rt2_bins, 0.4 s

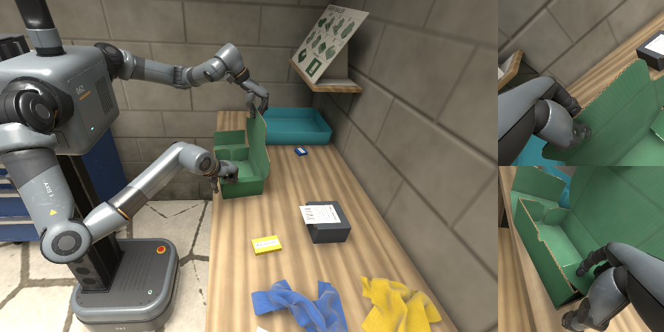R 511 -62 77, 5 11 -99, 72 68 12, 39, tips 17 7 124, 27 82 125, 6 43 74, -13 40 66. L 628 110 269, 0 -1 -100, -100 0 0, 0, tips 18 -38 123, 24 -52 125, 6 -51 125, -13 -48 120. Base. Camera 532 -744 662, 8 80 -59, 100 -6 5

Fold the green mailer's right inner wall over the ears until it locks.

0 137 124 128 120 117 184 164 128 128 128 128 130 128 128 128 128 128 128 128 128 128 128 128 128 128 255 128 128 128 128 128 128 128 128 128 128 128 128 128 128 128
